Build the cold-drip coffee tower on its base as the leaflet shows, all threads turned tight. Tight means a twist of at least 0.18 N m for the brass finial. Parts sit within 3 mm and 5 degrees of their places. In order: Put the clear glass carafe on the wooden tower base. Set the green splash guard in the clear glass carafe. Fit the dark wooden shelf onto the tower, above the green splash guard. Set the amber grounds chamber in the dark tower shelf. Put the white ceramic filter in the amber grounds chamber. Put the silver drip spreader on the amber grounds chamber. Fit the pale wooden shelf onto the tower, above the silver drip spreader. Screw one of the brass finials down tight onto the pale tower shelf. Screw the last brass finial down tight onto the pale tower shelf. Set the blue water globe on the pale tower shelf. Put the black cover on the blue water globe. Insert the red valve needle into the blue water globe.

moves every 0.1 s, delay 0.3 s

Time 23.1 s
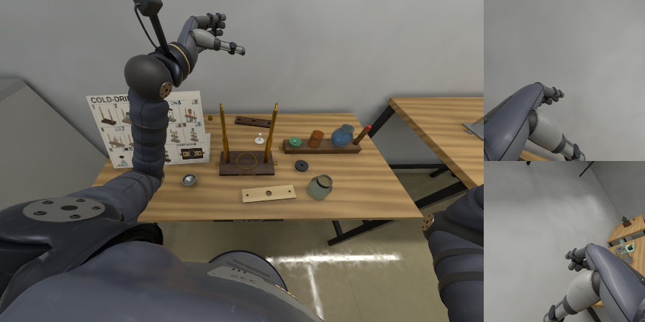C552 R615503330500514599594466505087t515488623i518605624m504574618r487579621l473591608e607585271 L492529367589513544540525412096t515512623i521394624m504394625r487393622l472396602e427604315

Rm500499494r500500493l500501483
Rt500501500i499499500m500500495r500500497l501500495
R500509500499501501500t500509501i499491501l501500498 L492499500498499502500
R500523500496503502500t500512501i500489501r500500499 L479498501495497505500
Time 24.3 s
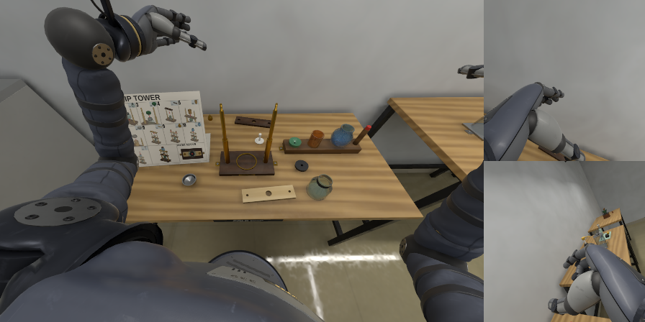C552 R612533329508530595597475499041t515508625i515584626m506544574r490541566l479539559e602600263 L468529369580537546545514412096t515512623i521394624m504394625r487393622l472396602e412592318

R474548496492504506500t500498500i500503500m500500501l500500501e479520488 L460497503489497508500e457464476
R473547496492504505500m500500501r500500501l500500501e479520486 L469497502492498506500e467469478
R474548494492503505500e479520482 L480498501494499505500e480480485
R475548492492502506500e480520478 L488499501496499503500e491489493
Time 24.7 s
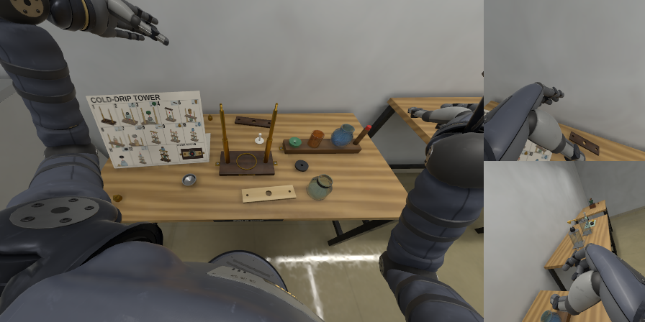C552 R603555328512543590598483495033t515514624i515579626m506544573r490540565l478539559e594611257 L447528370571557541548504412096t515512623i521394624m504394625r487393622l472396602e395577314

R476549490493501505500e481519473 L494500501e497496497
R477548489493500505500e483518469
R478548487493499505500e485516465
R479548485494498504500e487514460
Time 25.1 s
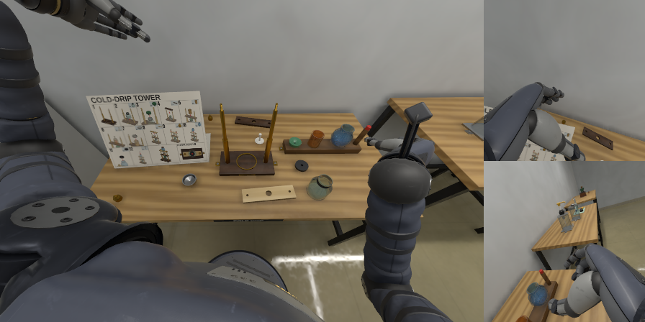C552 R592577325512553584599490492042t515507624i515586625m506544574r490540566l478539560e585620248 L439528370567564538549500413096t515512623i521394624m504394625r487393622l472396602e385567307

R481549484494498504500e490511457
R481549484494498504500e492508458
R483544488495498503500e493505464
R487537493496498503500e495503473
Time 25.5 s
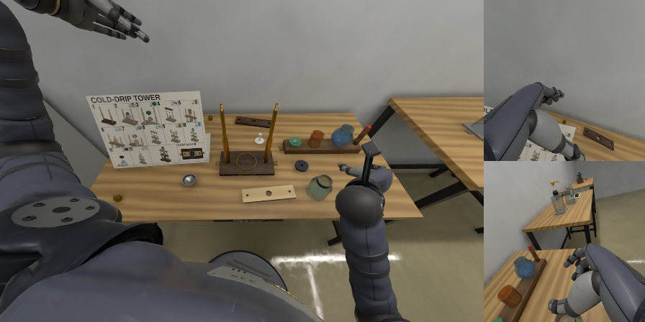C552 R582598319507561579600495495042t515507624i515586625m506544574r490540566l478539560e578627233 L439528371567564538549500413096t515512623i521394624m504394625r487393622l472396602e385567307

R492526497e497501484
R496515501
R499507502
hold
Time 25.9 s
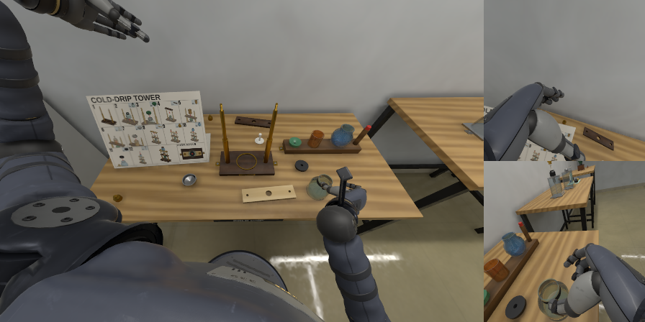C552 R575616314502566575600500497042t515507624i515586625m506544574r490540566l478539560e575629218 L439528371567564538549500413096t515512623i521394624m504394625r487393622l472396602e385567307

R500500500499500500500
hold
hold
R501504505
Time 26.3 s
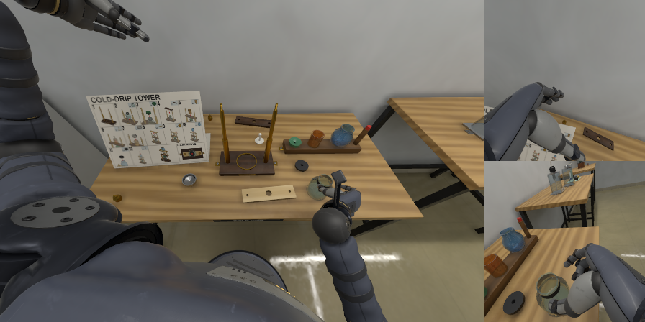C552 R575619315502567574600500497042t515507624i515586625m506544574r490540566l478539560e574629216 L439528371567564538549500413096t515512623i521394624m504394625r487393622l472396602e385567307

R501510511
R501514515
R501513515t500502500i500499500
R501511513t500506500i500495500
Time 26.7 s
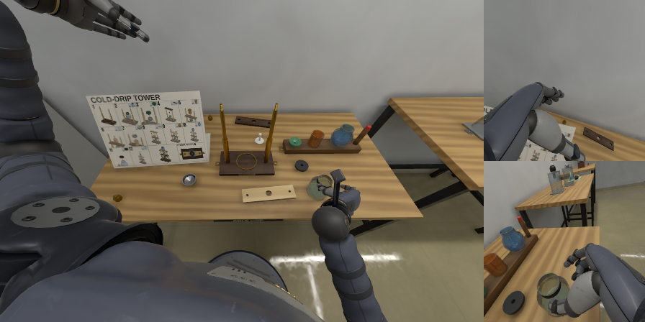C552 R575621317502567574600500497042t515507624i515586625m506544574r490540566l478539560e574629217 L439528371567564538549500413096t515512623i521394624m504394625r487393622l472396602e385567307

R500510511
R500509509i500495500
R500506506t500503500i500495500
R500503503t500503500i500495500
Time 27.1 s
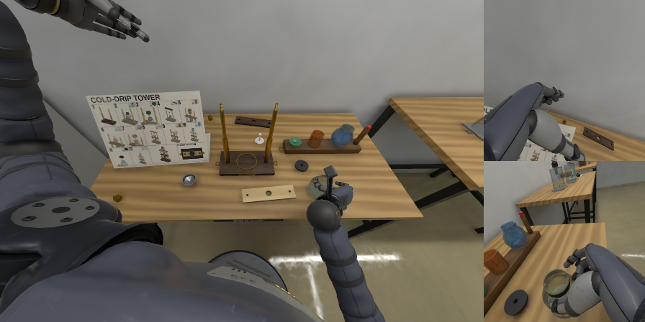C552 R575626323502567574600500497036t515512624i515582625m506544574r490540566l478539560e573629219 L439528371567564538549500413096t515512623i521394624m504394625r487393622l472396602e385567307

Rt500503500i500495500
Rt500504500i500495500
Rt500505499i500494499
Rt501516498i502484497m500500497r500500497l501501498
